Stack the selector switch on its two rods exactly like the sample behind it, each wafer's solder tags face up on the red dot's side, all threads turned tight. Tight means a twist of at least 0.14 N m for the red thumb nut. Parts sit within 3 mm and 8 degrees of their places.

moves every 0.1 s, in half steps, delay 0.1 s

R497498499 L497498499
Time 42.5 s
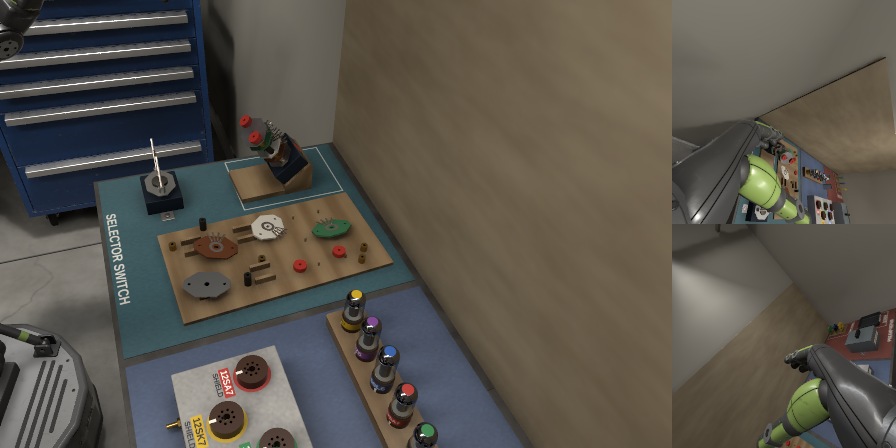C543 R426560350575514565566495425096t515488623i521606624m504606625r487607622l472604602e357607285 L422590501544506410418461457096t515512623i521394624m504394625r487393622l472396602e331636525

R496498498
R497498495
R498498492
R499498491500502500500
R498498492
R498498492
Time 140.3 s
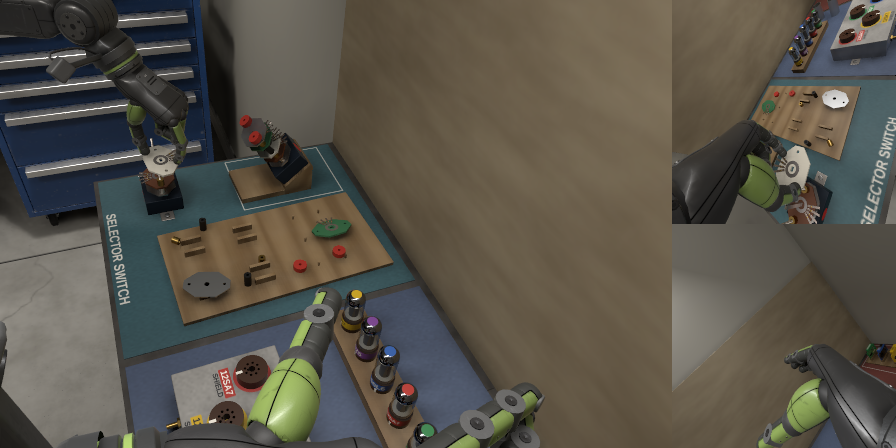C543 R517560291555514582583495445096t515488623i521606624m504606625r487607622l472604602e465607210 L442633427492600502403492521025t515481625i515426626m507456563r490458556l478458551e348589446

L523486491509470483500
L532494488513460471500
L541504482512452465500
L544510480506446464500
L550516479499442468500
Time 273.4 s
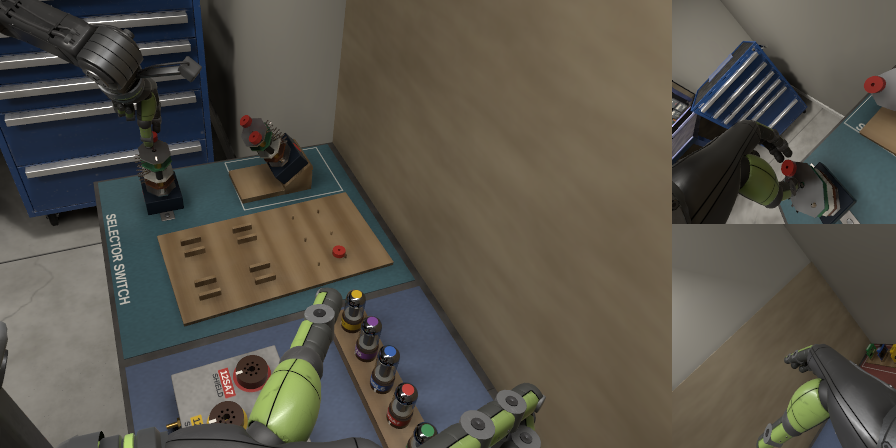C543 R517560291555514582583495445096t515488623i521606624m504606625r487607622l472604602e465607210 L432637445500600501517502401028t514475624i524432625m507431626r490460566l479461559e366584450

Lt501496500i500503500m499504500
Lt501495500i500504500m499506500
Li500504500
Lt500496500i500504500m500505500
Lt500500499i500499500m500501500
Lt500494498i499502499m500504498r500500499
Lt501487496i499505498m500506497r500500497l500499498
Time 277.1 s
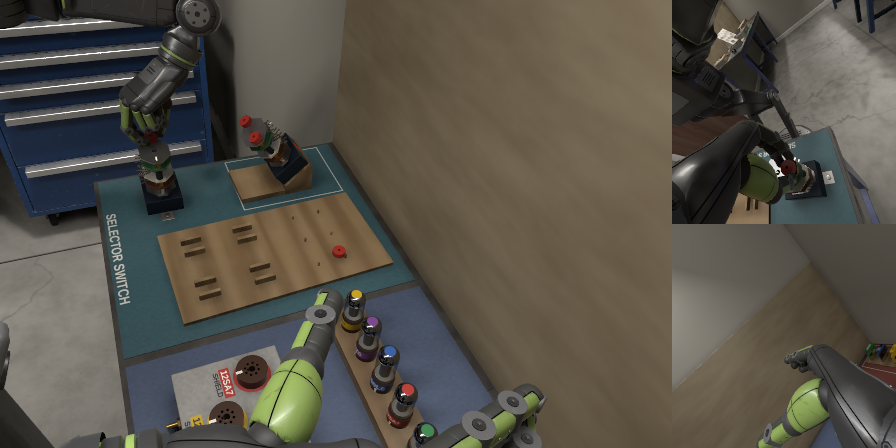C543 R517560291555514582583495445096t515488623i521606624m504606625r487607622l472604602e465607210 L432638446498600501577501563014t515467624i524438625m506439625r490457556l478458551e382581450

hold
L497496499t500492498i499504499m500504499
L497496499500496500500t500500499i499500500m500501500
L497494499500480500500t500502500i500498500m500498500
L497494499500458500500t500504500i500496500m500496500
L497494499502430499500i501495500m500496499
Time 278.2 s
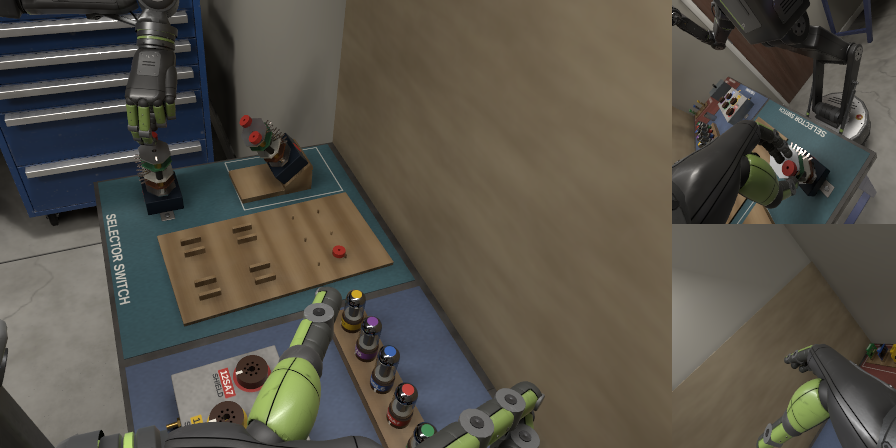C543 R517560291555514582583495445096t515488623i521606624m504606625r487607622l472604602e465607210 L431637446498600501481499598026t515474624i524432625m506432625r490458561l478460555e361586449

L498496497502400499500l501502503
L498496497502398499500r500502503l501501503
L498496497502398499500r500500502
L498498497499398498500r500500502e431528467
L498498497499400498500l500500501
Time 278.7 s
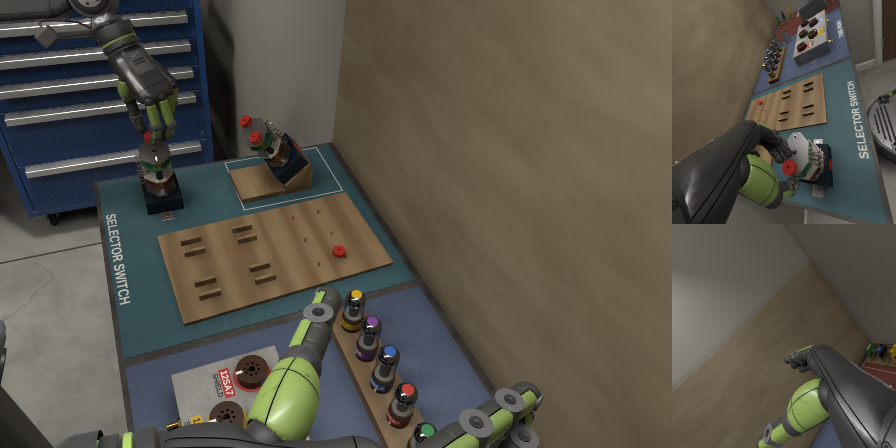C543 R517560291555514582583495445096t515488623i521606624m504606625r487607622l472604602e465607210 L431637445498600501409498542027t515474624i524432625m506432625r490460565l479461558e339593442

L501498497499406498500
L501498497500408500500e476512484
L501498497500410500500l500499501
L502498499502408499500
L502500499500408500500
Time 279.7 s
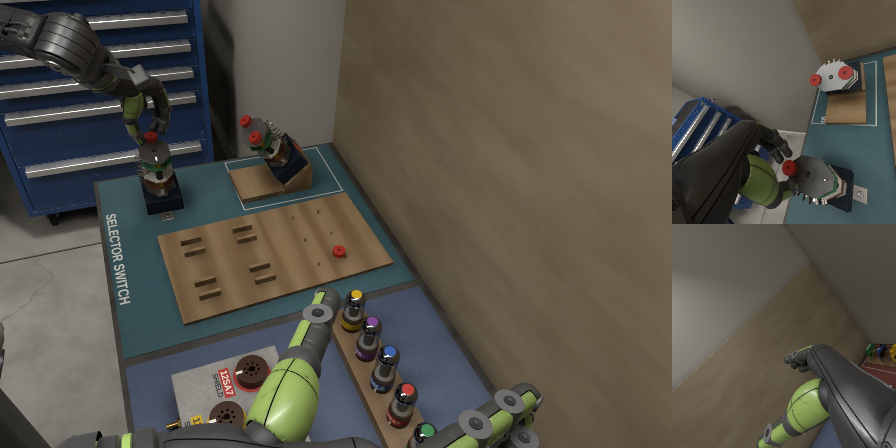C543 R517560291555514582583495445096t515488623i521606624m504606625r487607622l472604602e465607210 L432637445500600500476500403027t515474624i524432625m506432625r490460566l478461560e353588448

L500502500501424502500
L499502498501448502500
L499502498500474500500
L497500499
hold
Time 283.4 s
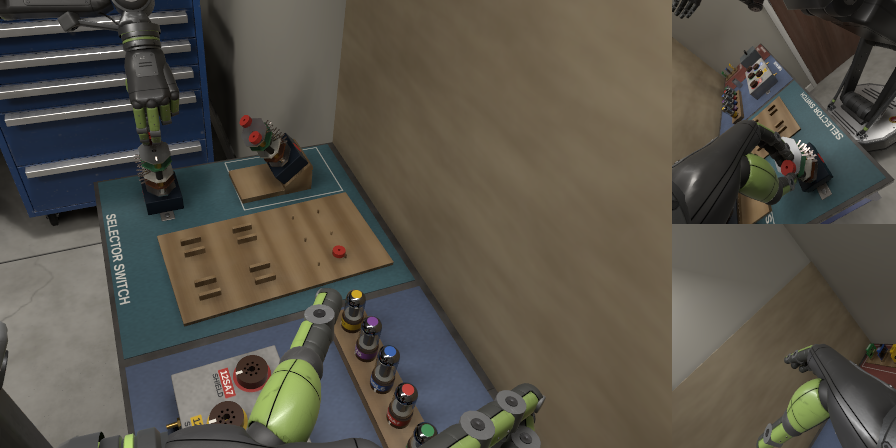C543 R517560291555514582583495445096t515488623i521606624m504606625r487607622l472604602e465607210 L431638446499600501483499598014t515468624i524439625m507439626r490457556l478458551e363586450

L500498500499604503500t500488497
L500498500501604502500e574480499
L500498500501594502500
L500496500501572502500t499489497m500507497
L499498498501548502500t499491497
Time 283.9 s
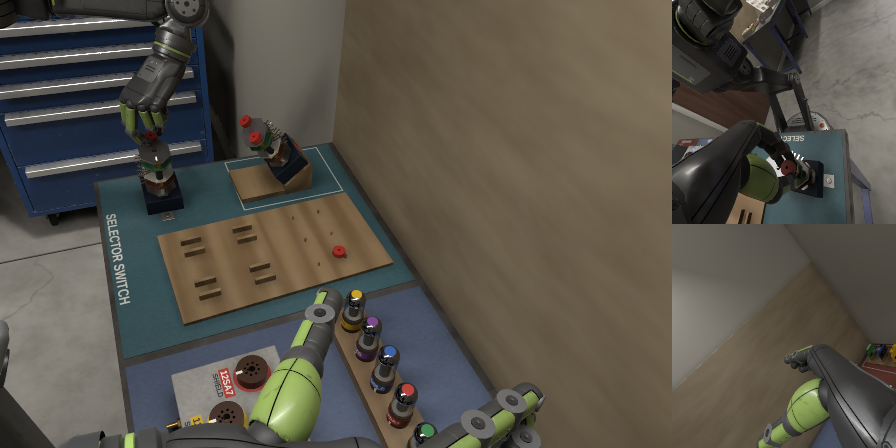C543 R517560291555514582583495445096t515488623i521606624m504606625r487607622l472604602e465607210 L432638446499600501566500575014t516468624i524439625m506439626r490457556l478458551e380583450

L497498499501524502500i499506498m500506497
Lt499492498
hold
Lt499489497
Lt500494498i499503499m500504498
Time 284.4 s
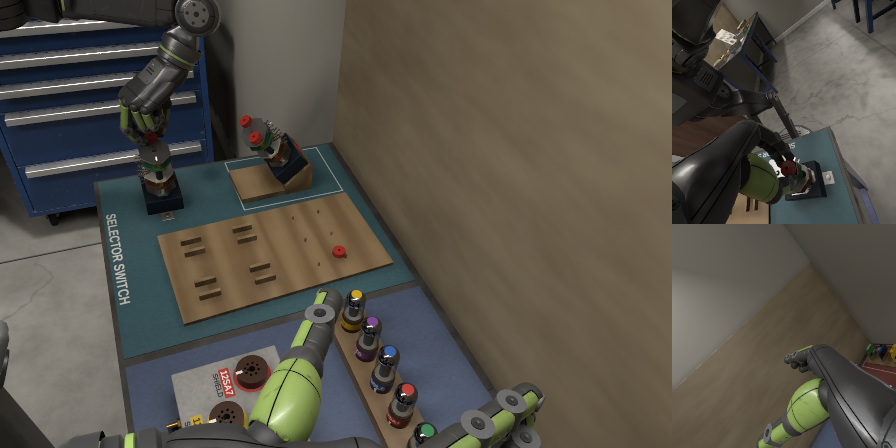C543 R517560291555514582583495445096t515488623i521606624m504606625r487607622l472604602e465607210 L432638446498600501577500564014t515469624i524440625m506439625r490457556l478458551e382582450

L500496500t500499500i500501500m500501500
Lt500502500i500498500m500498500
Lt500504500i500496500m500496500
Lt500506500i500494500m500494500r500501502l500501501
Lt500504500i500495500m500494500r500503503l500502504
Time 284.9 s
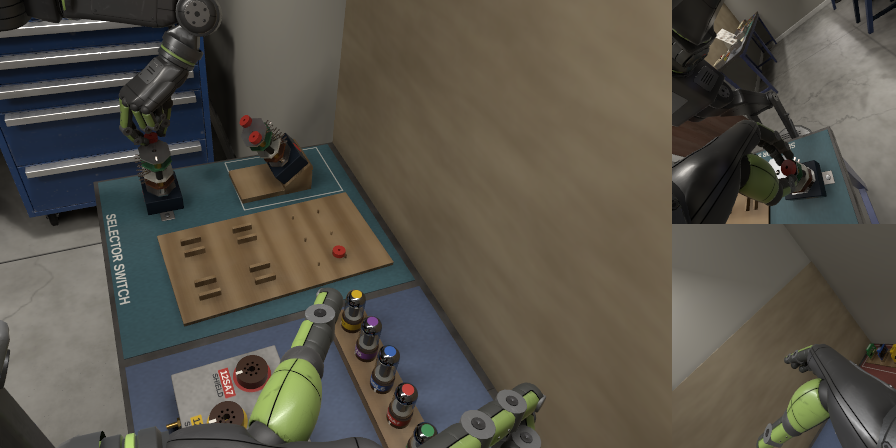C543 R517560291555514582583495445096t515488623i521606624m504606625r487607622l472604602e465607210 L432637446498600502577500564023t515472624i524435625m506434626r490457556l478458551e382582450

Lm500497500r500502506l501503504
Lr500500504l501501505
L497498499500490500500r500500503
L497496499500468500500r500500502l501500503
L497494499500440500500r500500502l500500502
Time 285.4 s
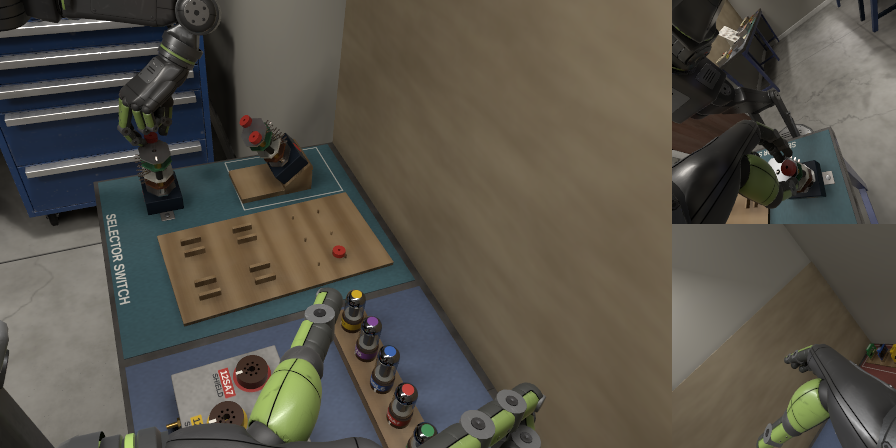C543 R517560291555514582583495445096t515488623i521606624m504606625r487607622l472604602e465607210 L432637446498600502570500571028t515474624i524432625m506431626r490459563l479461557e381583450

L497494499500412500500r500500502l500500502e452500501
L497496499501394497500r500500502
L496496498501388497500
L496496498500388500500r500501501
L497498499500386500500
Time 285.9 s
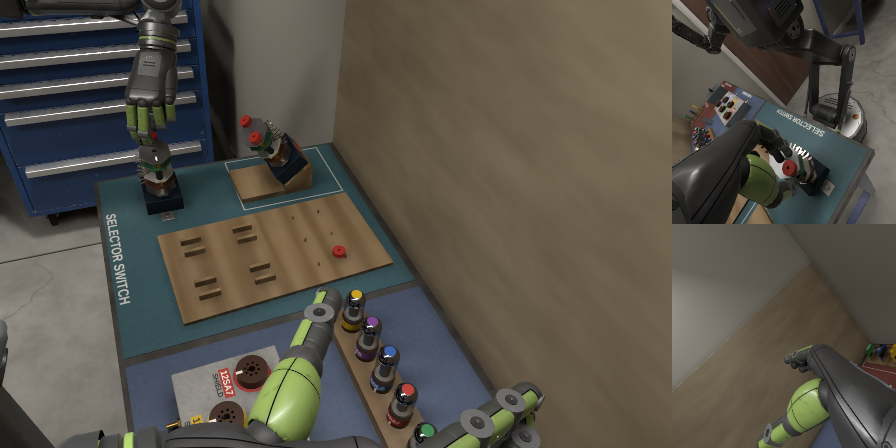C543 R517560291555514582583495445096t515488623i521606624m504606625r487607622l472604602e465607210 L431637446497600501484499599028t515475624i524432625m506431626r490459565l478461559e362586449

L497498499501388497500
L498498497501388497500
L498498497500390500500
L498498497500396500500
L500496496502400499500e442518470
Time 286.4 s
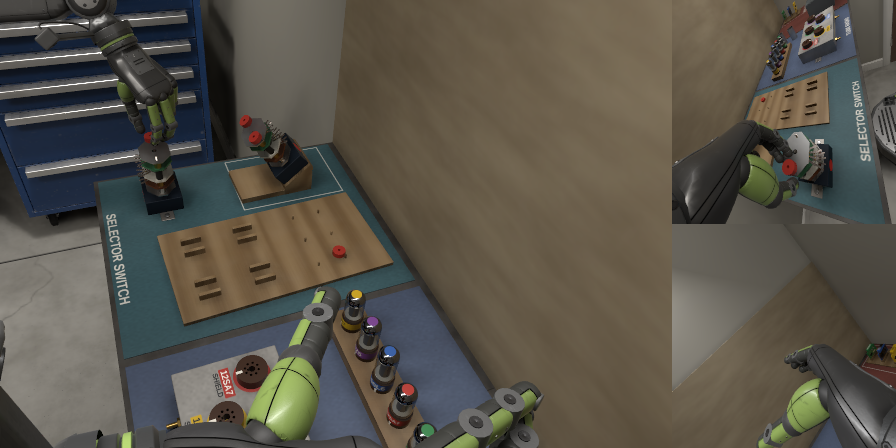C543 R517560291555514582583495445096t515488623i521606624m504606625r487607622l472604602e465607210 L431637446498600500407498538028t515475624i524432625m506431626r490460566l478461559e338592442

L500498496502406499500
L501498497499412498500
L502498499499414498500e492500495
L502498499500410500500
L502498499500408500500
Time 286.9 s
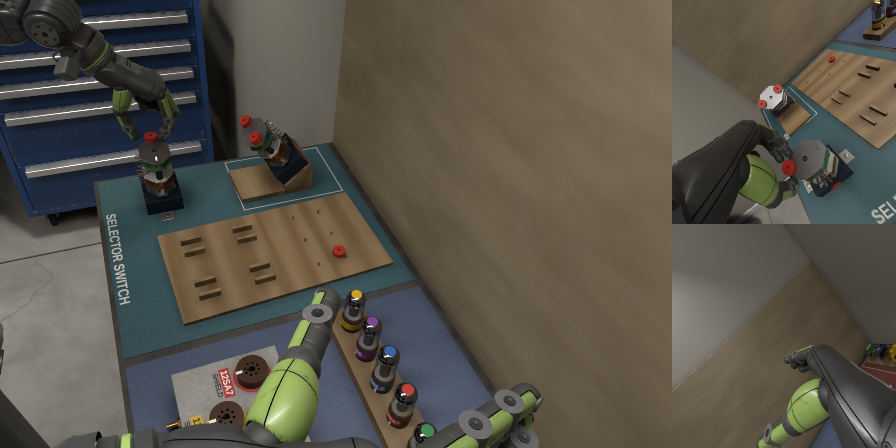C543 R517560291555514582583495445096t515488623i521606624m504606625r487607622l472604602e465607210 L432637445499600500410499457028t515475624i524432625m506431626r490460566l478461559e334593439

L503498501502404499500
L503498501502400499500
L503500501500394500500
L502502499501388502500e619472535
L500504500501404502500
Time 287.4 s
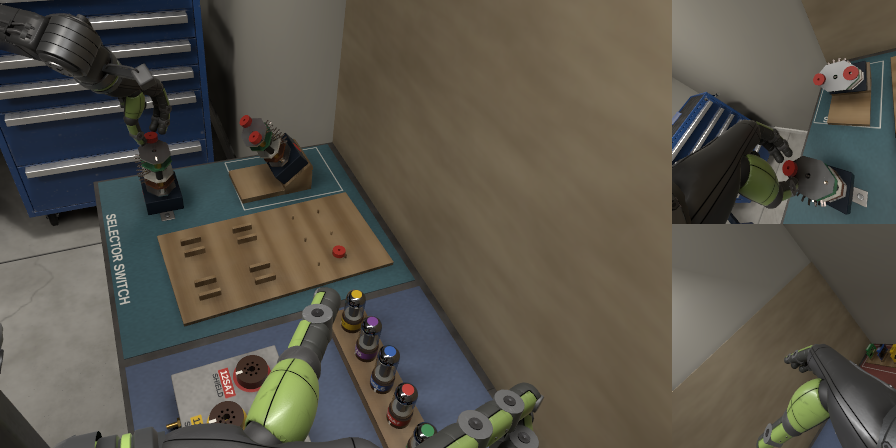C543 R517560291555514582583495445096t515488623i521606624m504606625r487607622l472604602e465607210 L432637445501600500482500402028t515475624i524432625m506431626r490460566l478461559e355588448

L501502502501428502500
L498502501499458503500
hold
hold
L497498499500500500500
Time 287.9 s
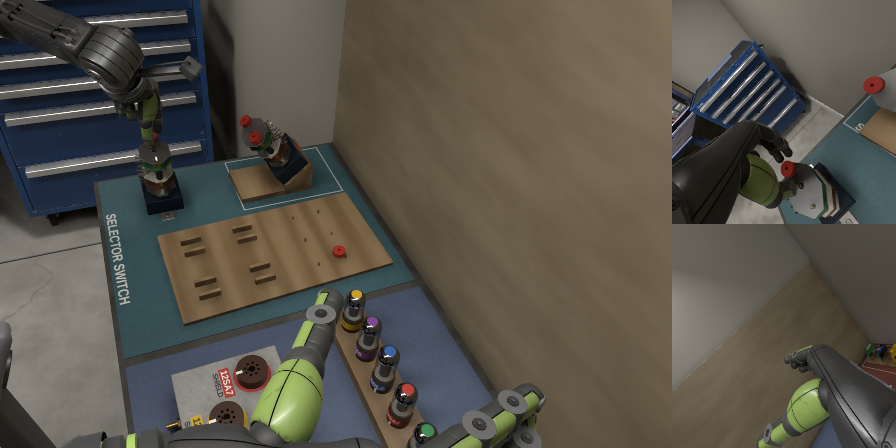C543 R517560291555514582583495445096t515488623i521606624m504606625r487607622l472604602e465607210 L432637446500600501517501401028t515475624i524432625m506431626r490460566l478461559e366586450

L499498498
hold
Lt500497500i499503500m500504500
Lt500496500i499505500m500506500
Lt500496500i500505500
Lt500496500i500505500m500505499
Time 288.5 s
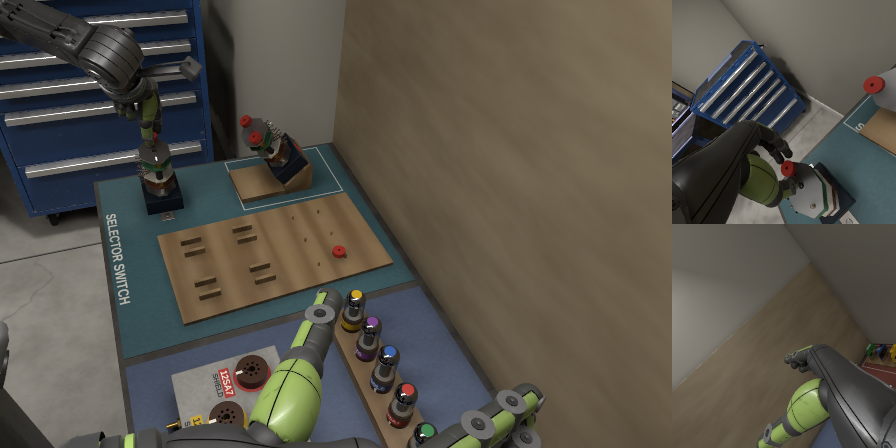C543 R517560291555514582583495445096t515488623i521606624m504606625r487607622l472604602e465607210 L432637446500600501517501401021t515472624i523435625m506436626r490460566l478461559e366586450

Lt500497500
Lt500501500i500501500m500501500
Lt500493498i499503499m500504499r500499499l501500499
Lt501486496i499506498m500507497r500500497l501500497
L499498498500502500500t502483494i499508497m500509496
L499498498500516500500r500500497l501500497
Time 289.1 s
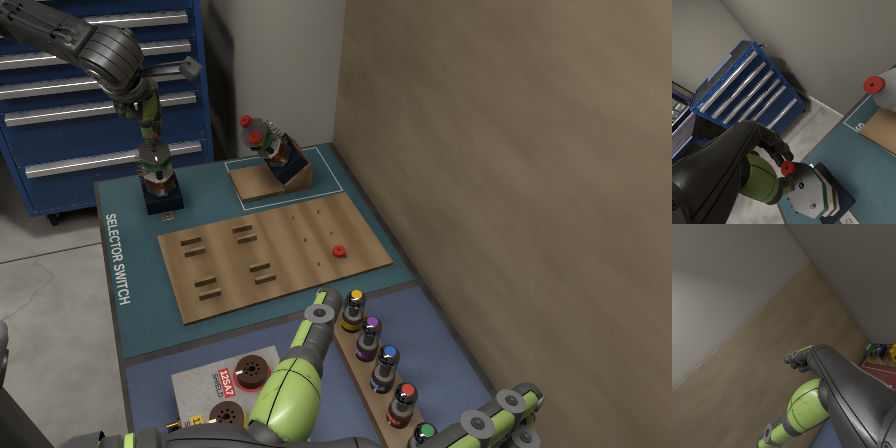C543 R517560291555514582583495445096t515488623i521606624m504606625r487607622l472604602e465607210 L432637446500600501516501401014t515468624i524439625m506439625r490460563l479461557e366586450

L497498499500538500500t501484494i499509497m500509496r500500497
L497498499500566500500t500484495r500500497l500500498
L497498499500588500500r500500497l500500498
L497498499499600498500i498508498l500500498
L496500498499602498500r500499498l500499498e396526460
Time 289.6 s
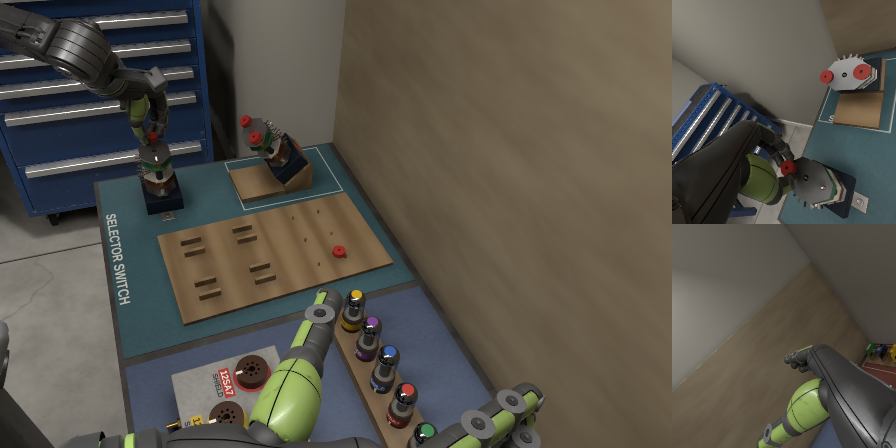C543 R517560291555514582583495445096t515488623i521606624m504606625r487607622l472604602e465607210 L432638445499600500454500411014t516468624i524440625m506439625r490460559l479461554e347590446

L497500499500598500500
L499498498500594500500t500485495m500508497r500499498l500499499
L499500498497590499500t500486496i498508497l500499499
L497500499497588499500t500487496i499507497r499499499l500499499
L497500499500586500500i499507498m499508497l500499499
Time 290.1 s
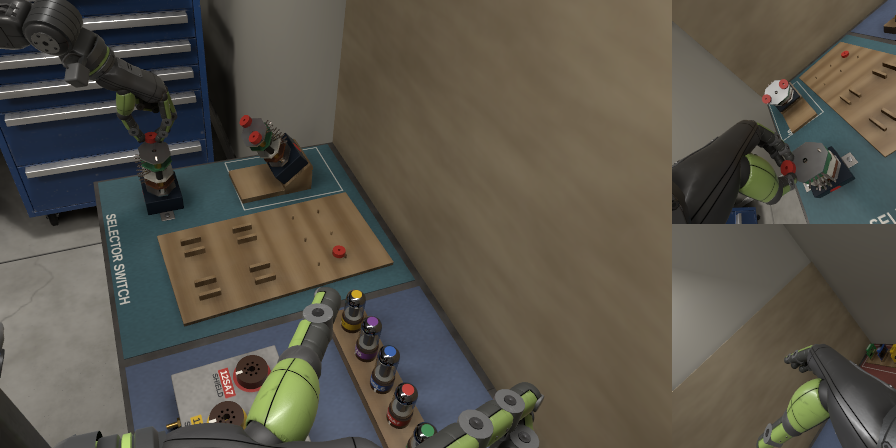C543 R517560291555514582583495445096t515488623i521606624m504606625r487607622l472604602e466607210 L432638445499600500403499477014t515468624i524439625m507439625r490459557l478459552e333592438

L498500501500586500500t501488496m499507497r499498499
L498500501498588501500t501487496
L498500501498594501500t500488496
L500500500498602501500
L500500500498604501500
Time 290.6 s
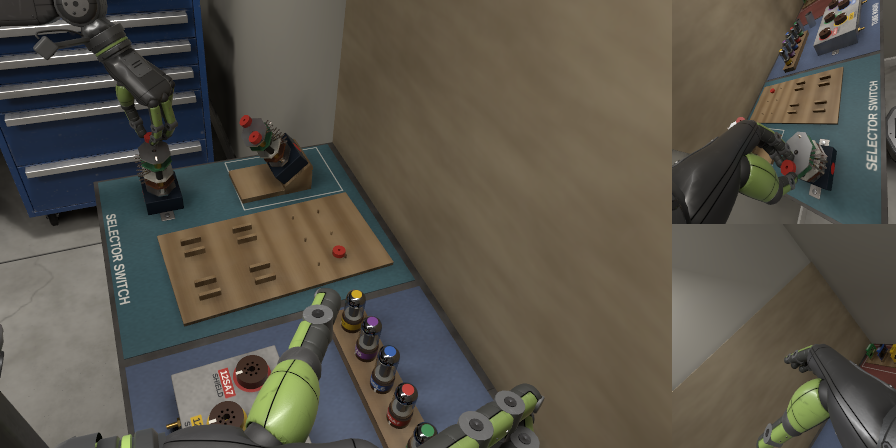C543 R517560291555514582583495445096t515488623i521606624m504606625r487607622l472604602e466607210 L431638445498600500418498558014t516468624i524439625m506439625r490457556l478458551e342591444

L500500500500604500500e586484530
L500498500500602500500
Re497496499 L500498500500602500500e591478520
L500500500500602500500
L500498500501604502500e589478507
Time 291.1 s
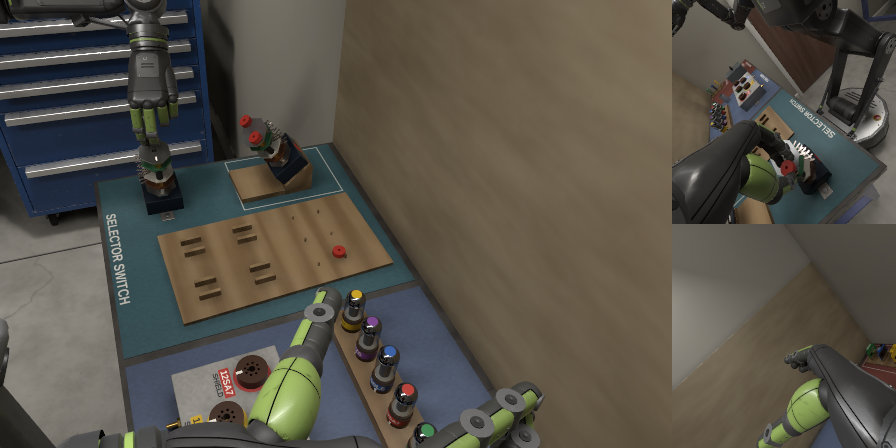C543 R517560291555514582583495445096t515488623i521606624m504606625r487607622l472604602e465607210 L431638446499600500500500600014t516468624i524439625m505439625r490457556l478458551e365586450

L500498500501602502500
L500498500500602500500
L500498500500586500500e552490497
L499498498502564499500t498487496i498507497
L499498498502536499500
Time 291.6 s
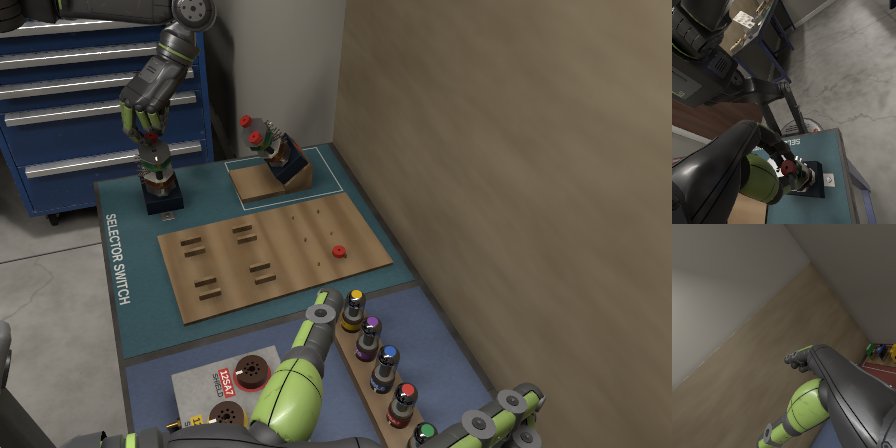C543 R517560291555514582583495445096t515488623i521606624m504606625r487607622l472604602e465607210 L432638446498600501573501568014t516468624i524439625m505439625r490457556l478458551e381583450

L500498500500514500500
Lt500485495i499508497m500508497
L499498498i499509497
L499498498502500499500t500487496i499507498m500507497
Lt500495499i499503499m500503499
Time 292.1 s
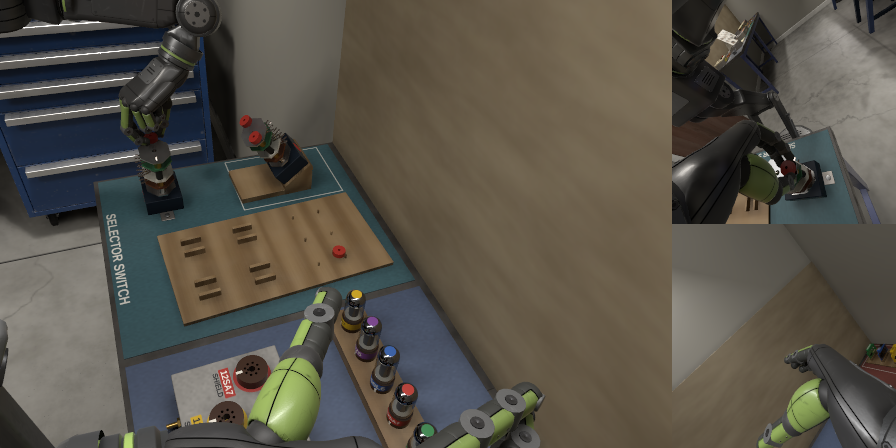C543 R517560291555514582583495445096t515488623i521606624m504606625r487607622l472604602e465607210 L432638446498600501577501564013t515468624i524440625m505439625r490457556l478458551e382583450

L499496498500498500500t500501500i499499500m500499500
L499496498500480500500t500503500i499497500m500497500
L499494498500458500500t500504500i500495500m500495500
L497494499502428499500t500504500
L496494500502404499500t500502500i500498500
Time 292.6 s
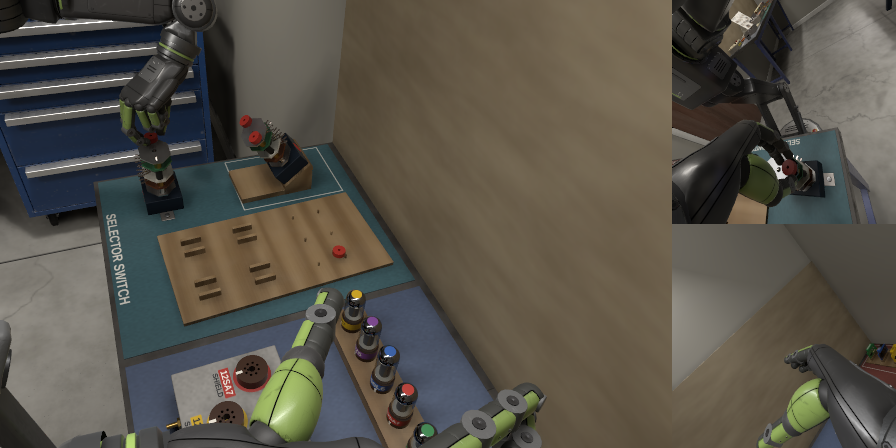C543 R517560291555514582583495445096t515488623i521606624m504606625r487607622l472604602e465607209 L432637446498600502555500584023t515472624i524434625m505434625r490457556l478458551e378584450

L495496499500390500500t500502500i500498500m500498500r500502504l501502502e425506499
L496498498499388498500r500501504l501503503
L497498499501388497500m501499500r500502507l500501504
L497496499500388500500l500501503
L498498497500388500500t500501501r500501505
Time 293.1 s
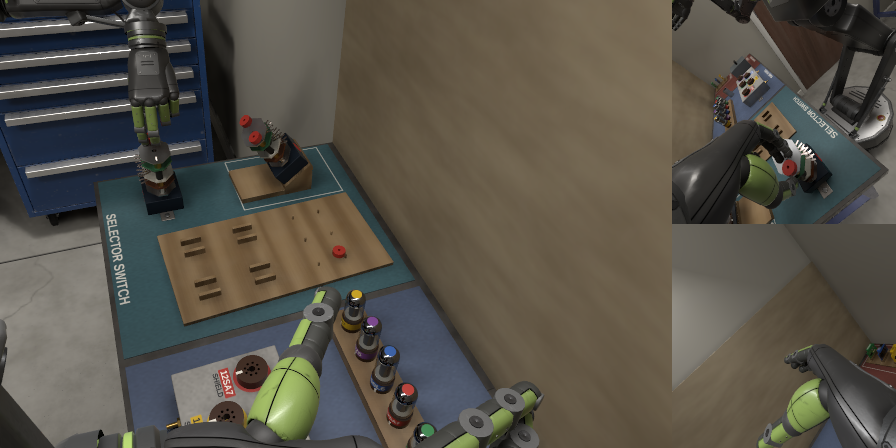C543 R517560291555514582583495445096t515488623i521606624m504606625r487607622l472604602e465607210 L431637446497600501456498590027t515474624i524432625m506432625r490460563l478460555e355588448

L498498497502388499500r500500502l501500502
L498498497501392497500r500500502l501500502
L498498497501398497500e433520466
L500498496500402500500l500500502
L501496497500408500500
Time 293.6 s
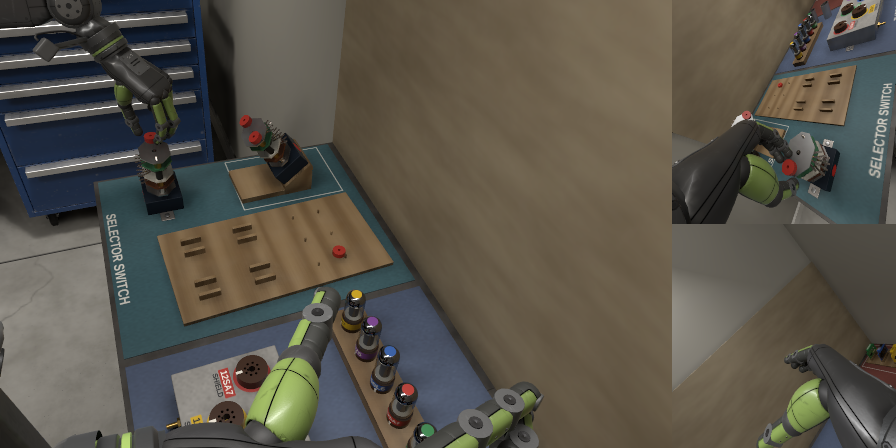C543 R517560291555514582583495445096t515488623i521606624m504606625r487607622l472604602e465607210 L431637445498600500401498514028t515475625i524432625m506432625r490460566l479461558e335593440

L501498497500412500500l500500502e482504490
L502500499502412499500
L503498501502410499500
L502498499500406500500
L502498499500402500500
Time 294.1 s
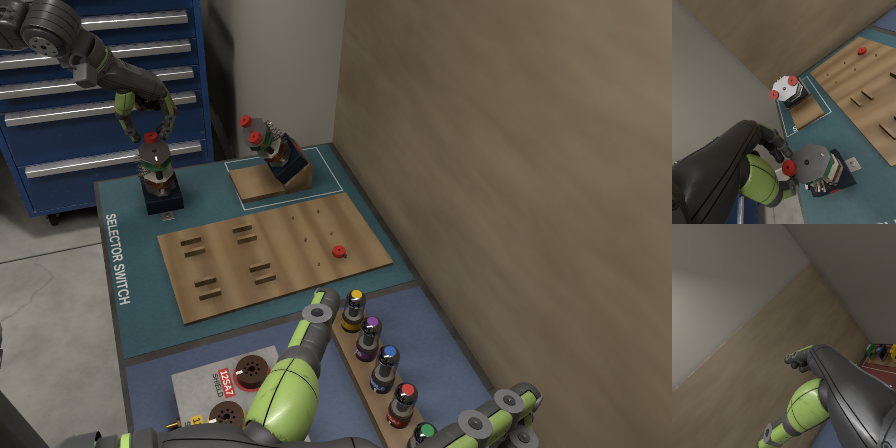C543 R517560291555514582583495445096t515488623i521606624m504606625r487607622l472604602e465607210 L432637445499600500423499437028t515475625i524432625m506432625r490460566l478461560e337592441

L503500501500396500500
L501502502500392500500
L501502502503394501500e615478531
L500502500501414502500
L500502500501440502500
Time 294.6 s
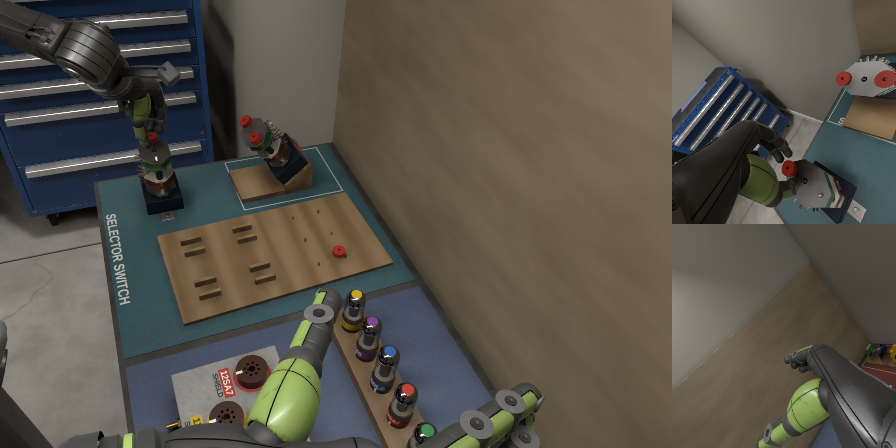C543 R517560291555514582583495445096t515488623i521606624m504606625r487607622l472604602e465606209 L432637445501600501503501400028t515475625i524432625m506432625r490460566l478461560e362587450

L497502499501468502500
hold
L497498499
hold
Lt500494500i500504500m500505500
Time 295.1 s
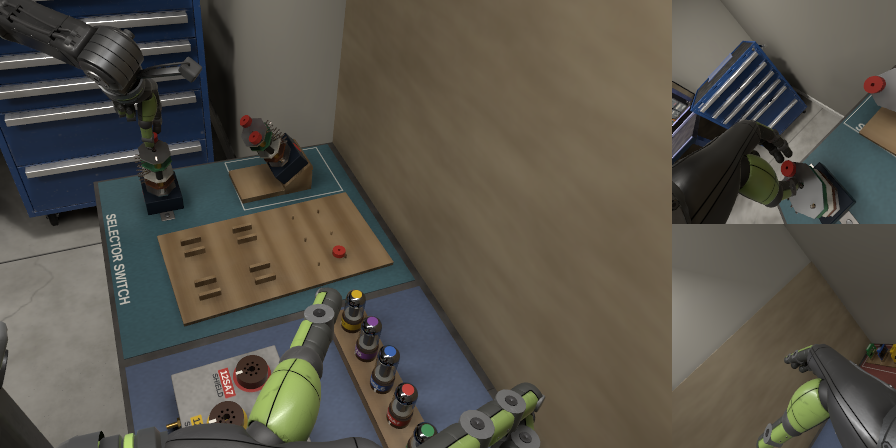C543 R517560291555514582583495445096t515488623i521606624m504606625r487607622l472604602e465606209 L432638446500600501517501401028t515475625i524432625m506432625r490460566l478461560e366587450

hold
Lt500494500i500504500m500505500
Li500504500m500504500
Lt501494498i499501500m500502499l501500499
Lt501487495i499504498m499505497r500500497l501500497
L499498498500506500500t501484495i499505498m499507497
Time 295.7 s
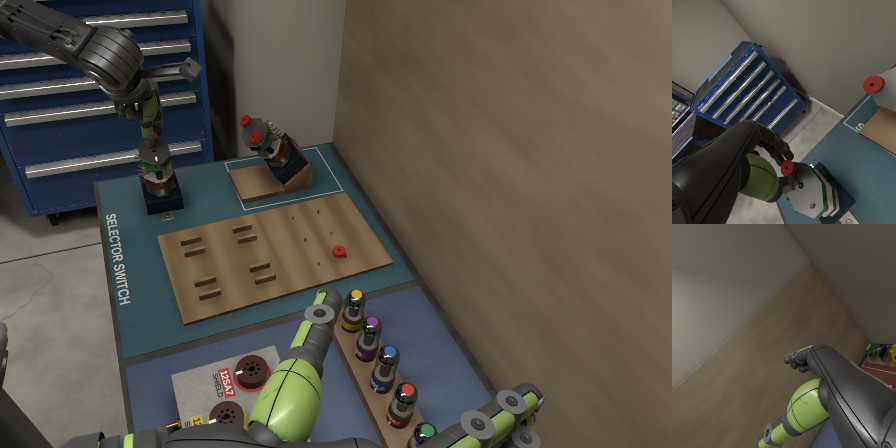C543 R517560291555514582583495445096t515488623i521606624m504606625r487607622l472604602e465606209 L432638446500600501516501401017t515469625i523437625m506437625r490460566l479461559e366587450

L497498499500524500500t501489497i500504499m500505498r500500497l501500497
L497498499498548501500t500489497m500506498r500500497l501499497
L497498499497574499500i499504499
L497498499499594498500r500500497l500500498
L496498500500602500500r500499497l500500498e388522462
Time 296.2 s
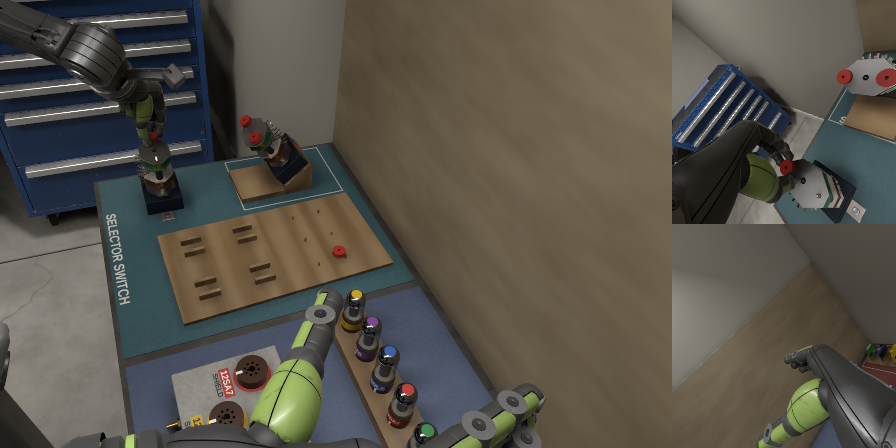C543 R517560291555514582583495445096t515488623i521606624m504606625r487607622l472604602e465606209 L432638445499600500474500403015t516467624i523438625m506438625r490460561l479460555e350589447

L497498499500602500500t500486495i499505498m500507497l500500498
L498498501499596498500t499484495i499506498m500508497r500499498l500499498e422524460
L498498501499592498500i499507498r500499498
L498498501499590498500l500499499
L498498501499586498500m500509496r500499499l500499499
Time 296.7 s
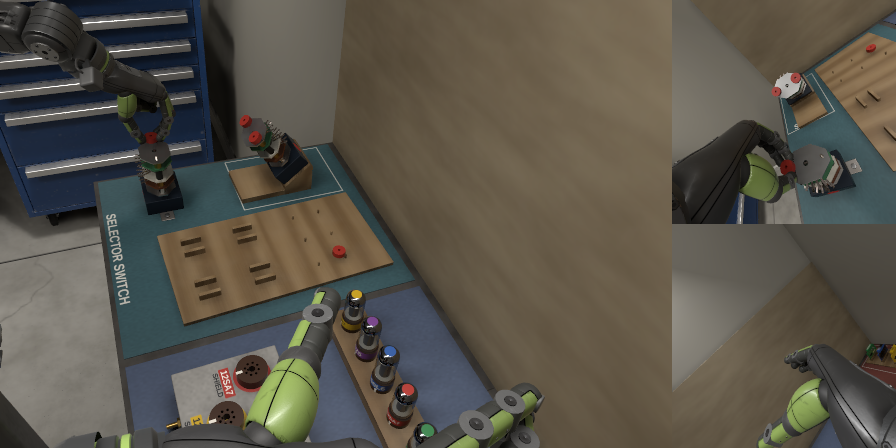C543 R517560291555514582583495445096t515488623i521606624m504606625r487607622l472604602e465607209 L432638445498600500408499460014t516467624i523438625m506438625r490459557l478459552e333593439

L501498502499586498500r500499499l500499499
L501498502498588501500
L500498500498590501500t498486495i499506498m500508497r499499499
L500498500498596501500
L500498500498602501500
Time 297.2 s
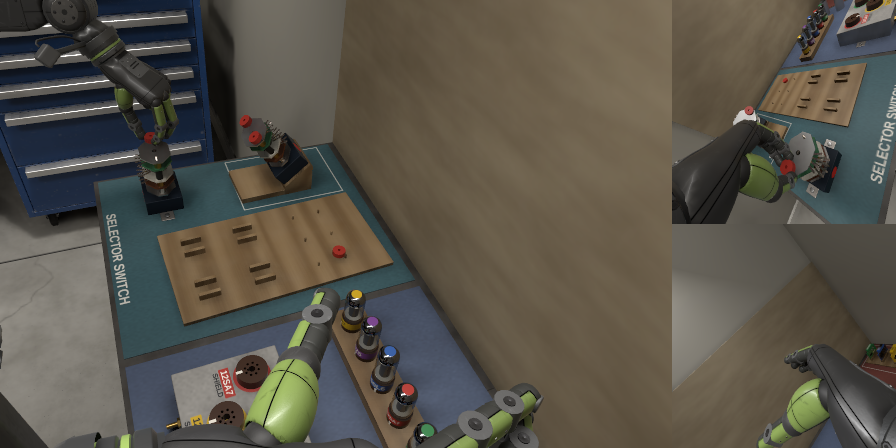C543 R517560291555514582583495445096t515488623i521606624m504606625r487607622l472604602e465607209 L431638445498600501408498540014t516467624i524438625m506438625r490458556l478458551e340591442

L502498499498604501500
L502498499498604501500
Re501500502 L502498499498604501500e594478525
L502498499498604501500
L502496499499604503500
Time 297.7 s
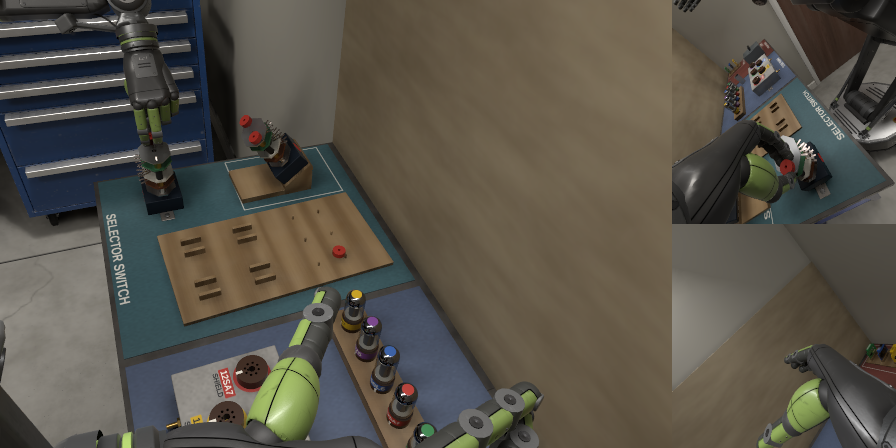C543 R517560291555514582583495445096t515488623i521606624m504606625r487607622l472604602e465607210 L431638446499600501479499598014t515467624i524438625m506438625r490457556l478458551e362586450

L501498497499604503500
L501498497499604503500
L501496497499598503500e569488498
L501496497501578502500
L500496496501554502500
